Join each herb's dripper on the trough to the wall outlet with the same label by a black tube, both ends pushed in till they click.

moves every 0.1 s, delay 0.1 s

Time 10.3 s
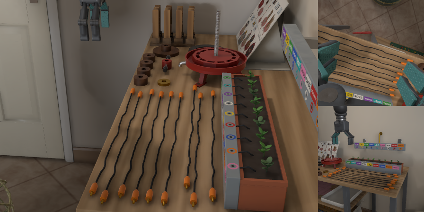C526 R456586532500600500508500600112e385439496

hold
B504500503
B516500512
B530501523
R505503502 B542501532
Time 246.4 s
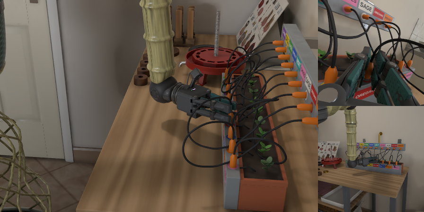C526 R543630501571497430430500429013e484515530

hold
R501512501
R501505501
R501499501
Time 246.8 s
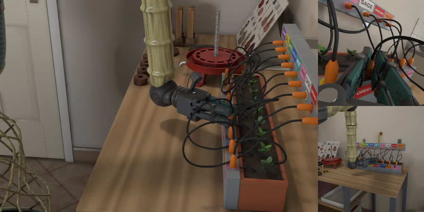C526 R543632501571496430430500429013e484517530

R500498501
R500498501
hold
hold
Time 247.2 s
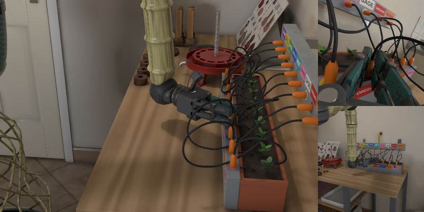C526 R544632501571499430430500429013e483514530

R500499501500500500500
hold
hold
hold
R500500500
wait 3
R500500500500500500513
hold
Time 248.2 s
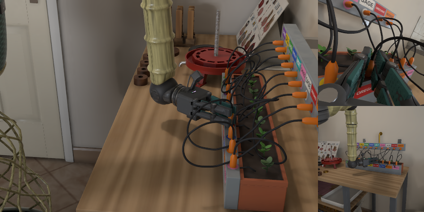C526 R544632501571499430430500429013e484514530

hold
hold
R498499502
R491499510
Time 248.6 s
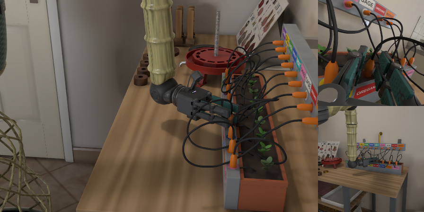C526 R544632501571499430430500429026e484514530

R482496519
R472487527503500503503e491479510
R468476529506500506506e487460500
R473467520510500510500e483445486
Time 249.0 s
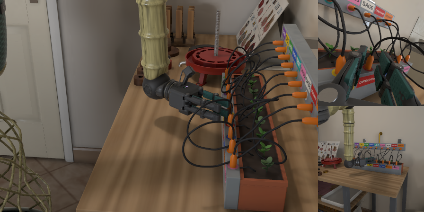C526 R537630508572502430430499428029e481510534

R481461510512500512505e480437471
R486458506513500513500e476433461
R487459506513501514500e472437457
R488463506511501512500e473448459
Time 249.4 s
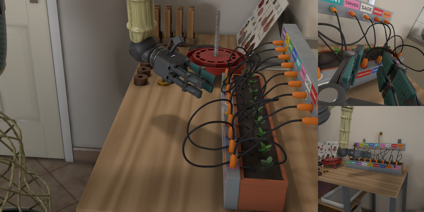C526 R527614515570525433431500428037e473484524

R490470505509500509503e477461464
R494479503507500507500
R496487502505500505500
R499493502
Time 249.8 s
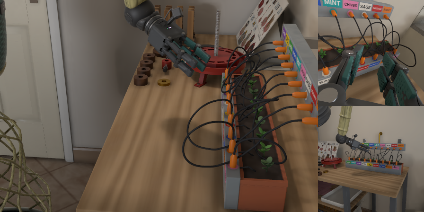C526 R522601517565543437431500428040e463467509

hold
hold
hold
hold
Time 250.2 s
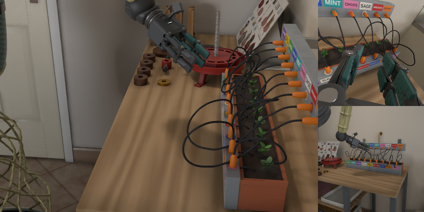C526 R522600517564546438431500428040e461465507

hold
R499500499
hold
hold
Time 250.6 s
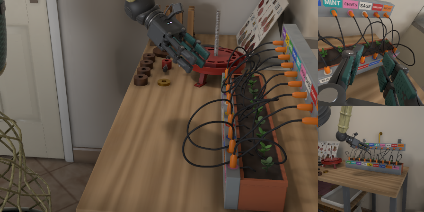C526 R522600517564546438431500428040e461465507

hold
hold
hold
hold
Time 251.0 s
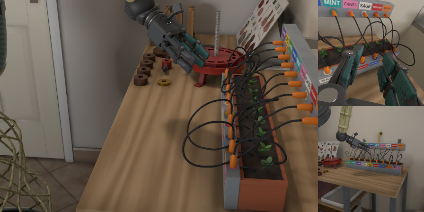C526 R522600517564546438431500428040e461465507

hold
hold
hold
hold
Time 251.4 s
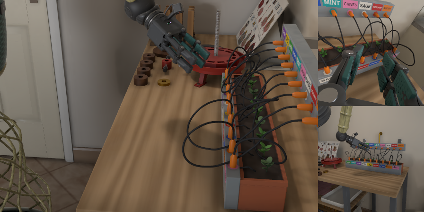C526 R522600517564546438431500428040e461465507

done
